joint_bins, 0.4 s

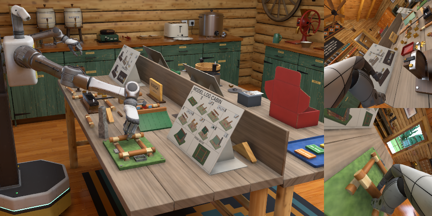R joints 47 72 -62 37 54 -78 65, 469 -903 53, -40 -2 -92, 1 -100 2, 10, tips 15 31 134, 17 67 135, 7 48 68, -12 46 60. L joints -27 83 38 109 118 -51 -50, 501 560 202, 41 -7 -91, -63 70 -34, 21, tips 14 -25 134, 16 -77 135, 6 -47 81, -11 -44 71. Torso joints 648. Base. Camera 25 -2426 729, 36 88 -32, 93 -38 0

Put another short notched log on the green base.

127 130 129 133 128 126 130 0 128 128 128 128 128 128 128 128 128 128 128 128 128 128 128 128 128 128 128 52 128 128 128 128 128 128 128 128 128 128 128 128 128 128 128 128
